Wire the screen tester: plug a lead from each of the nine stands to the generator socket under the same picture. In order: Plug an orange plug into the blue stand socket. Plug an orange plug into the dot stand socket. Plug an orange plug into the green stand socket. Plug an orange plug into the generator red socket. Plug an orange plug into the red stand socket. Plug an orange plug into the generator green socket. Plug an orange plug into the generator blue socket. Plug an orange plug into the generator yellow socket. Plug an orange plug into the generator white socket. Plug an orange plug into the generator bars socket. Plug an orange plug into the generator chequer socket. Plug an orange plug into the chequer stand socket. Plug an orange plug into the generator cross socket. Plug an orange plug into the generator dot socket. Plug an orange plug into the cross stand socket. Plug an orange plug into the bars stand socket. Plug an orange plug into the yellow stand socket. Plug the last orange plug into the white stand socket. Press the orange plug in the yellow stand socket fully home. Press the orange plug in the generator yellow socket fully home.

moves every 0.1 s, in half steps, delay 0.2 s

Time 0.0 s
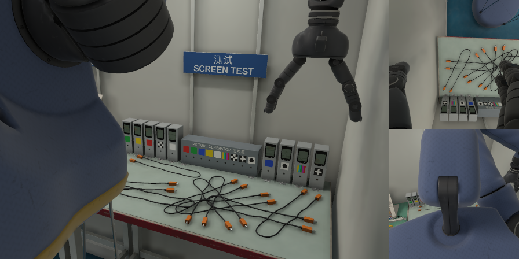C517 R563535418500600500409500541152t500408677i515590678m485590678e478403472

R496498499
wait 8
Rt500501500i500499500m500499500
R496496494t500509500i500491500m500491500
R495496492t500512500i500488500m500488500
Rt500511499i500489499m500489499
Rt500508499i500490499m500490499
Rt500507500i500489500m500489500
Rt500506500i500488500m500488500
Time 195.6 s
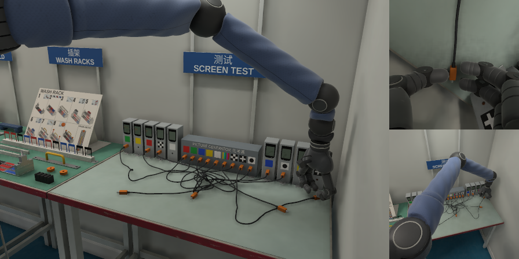C517 R604629488509599510467493594014t500481659i515517660m485517660e503483489

R497510497500502500500t500503500i500495500m500495500
R496504499t500499500i500495500m500499500
Ri500495500
Rt500499500i500498500
Rt500508496i500496497m500494497
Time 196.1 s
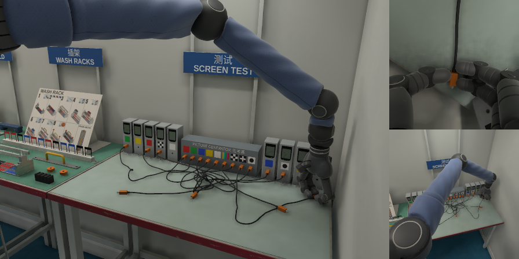C517 R604632488509599511468493594007t500482659i515510660m485514660e504484488

Rt500515492i500491494m500488494
Rt500520488i500486491m500484491
hold
Rm500484492
hold
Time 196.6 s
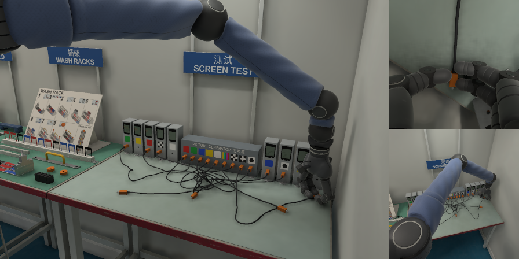C517 R604632488509599511468493595004t500485658i515509659m485513659e504484488

hold
R492490499498496499500
R487480500495490496500
R487472502491480490500
R486468503484468486500
R483464505477456481500e431534584
R485462505473448475500
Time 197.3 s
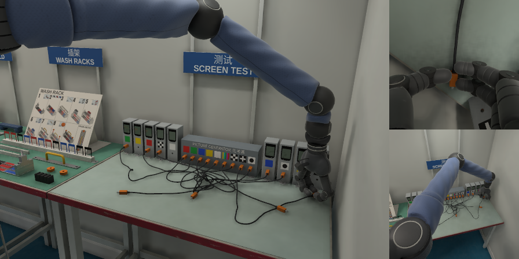C517 R603629488513599507458499591004t500485658i515509659m485513660e497483498

R494464511471446475500
R503470516471446475500
R511484517474450478500
R515498518478456479500
R516508514481464482500
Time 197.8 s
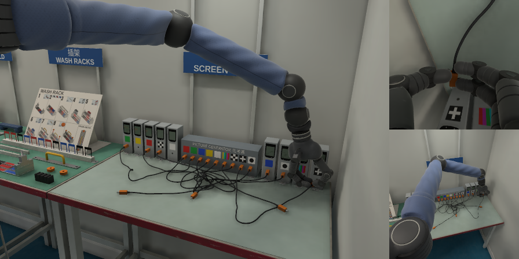C517 R602620491535594494424532557004t500485658i515509659m485513660e473495521

R512510513486472486500
R513510511493486491500
R513510511
R509504505
hold
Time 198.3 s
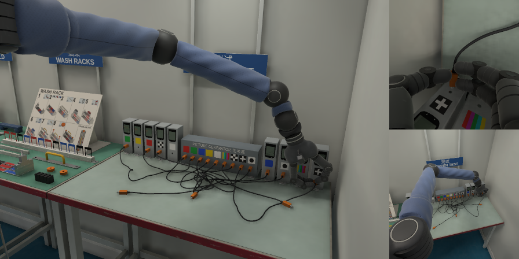C517 R607623495547588493417547532004t500485658i515509659m485513660e467507524

R498496499500498500500
hold
hold
hold
hold
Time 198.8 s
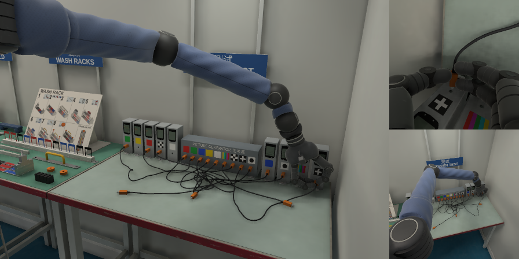C517 R608624496547588493417547531004t500485658i515509659m485513660e467507524

R499496496
hold
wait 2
R500496500498500499500
R503494503497500501500
R504494506497500501500
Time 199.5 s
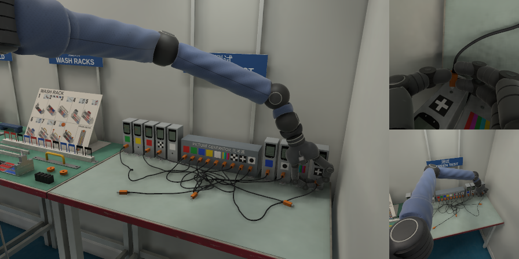C517 R608624496547588493417547531004t500485658i515509659m485513660e467507524

R505496504
R502496505
R502496507
R503496510500500500500
R505496510
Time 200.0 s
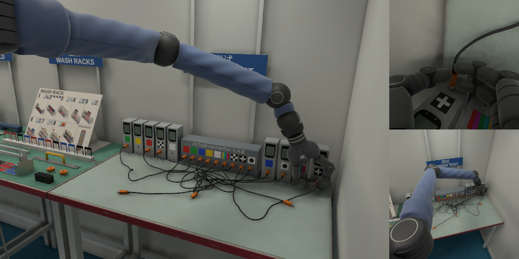C517 R609624498547588491417547530004t500485658i515509659m485513660e468507523

R505496510
R504496512
R506496513
R505496515
hold
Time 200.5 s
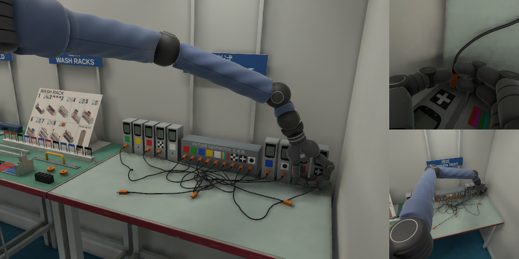C517 R610624499547588491417547530004t500485658i515509659m485514660e469507523

R504496508
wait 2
R501496503
R499496497
R499496497
R498496495
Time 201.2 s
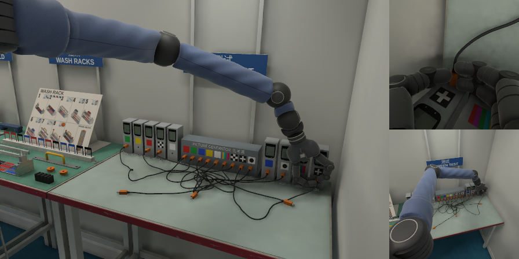C517 R610624500547588492417547530004t500485658i515509659m485514660e468507523

hold
hold
Rt500517489i500487493m500485492
Rt500507495i500497497m500494496
Rt500496499i500508500m500504499
Rt500492500i500512501m500508500
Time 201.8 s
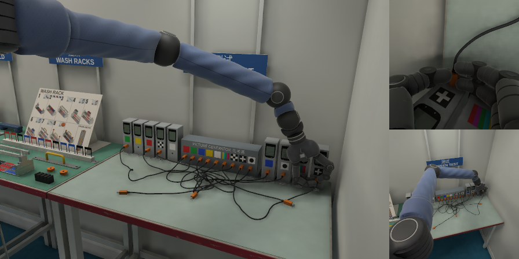C517 R610624500547588491417547530004t500485658i515509659m485514660e468507523

Rt500491500i500513501m500508500
Rt500494501i500507501m500506501
Rt500498500m500502500
hold
R497492497502504501500t500501500m500499500
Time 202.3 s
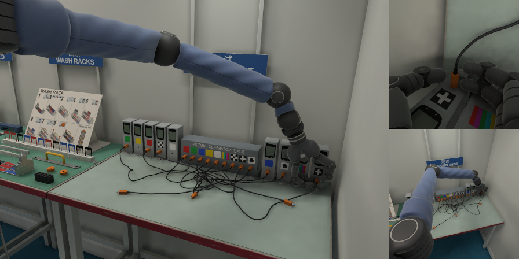C517 R610624499547588491417547530024t500476658i515522660m485522660e469507523

R493482491504510501500
R486474484508520503500
R481470482512536502500
R474472478518552502500
R466474475522562504500
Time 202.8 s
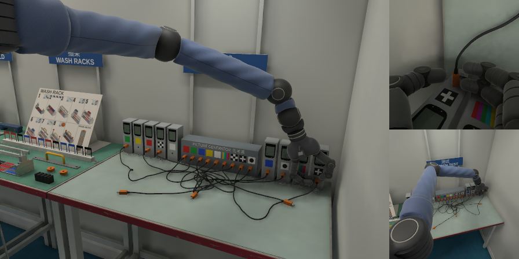C517 R608620497544589489423544546022t500477658i515522660m485521660e469500523

R461478471523568506500
R458484474523568506500
R456490474523568506500
R454494473523568506500
R453496472523568506500e537448462
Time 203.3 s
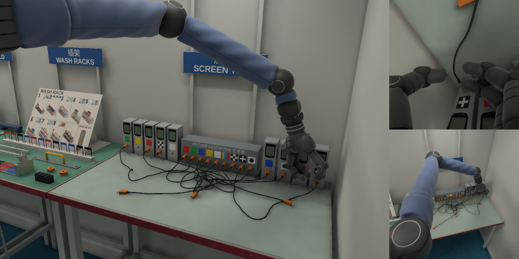C517 R597616490531594486465525590022t500477658i515522660m485521660e475479519

R454500473524568504500e538452459
R456504475524568504500
R456508475523568506500
R458512474523564506500
R461516478521560506500
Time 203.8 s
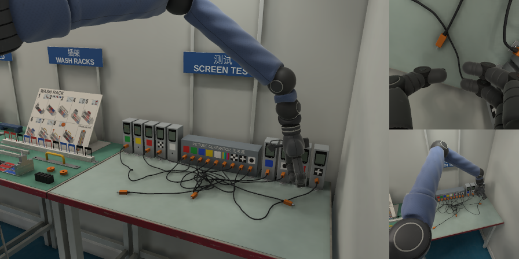C517 R585617484519598491527503596022t500477658i515522660m485521660e484462508

R464518481516548504500
R467524484509530503500e539486450
R472528488506514502500e542492447
R484528492e541502451
R491520495e529508466
